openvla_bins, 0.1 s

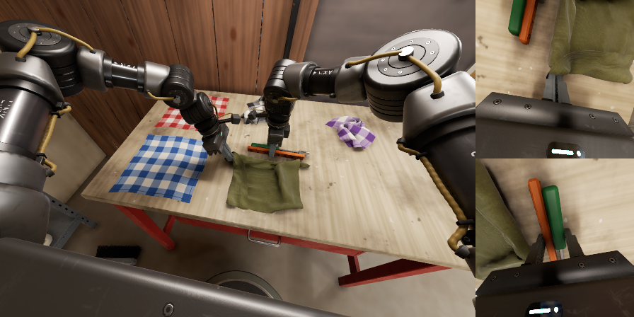R 128 -35 680, 0 64 77, 17 -76 63, 38. L -28 -6 637, 41 63 65, -17 76 -63, 2. Base. Camera 1338, 0 -64 -77

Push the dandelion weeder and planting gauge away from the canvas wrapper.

128 129 128 128 128 128 74 128 128 128 128 128 128 0 128 128 128
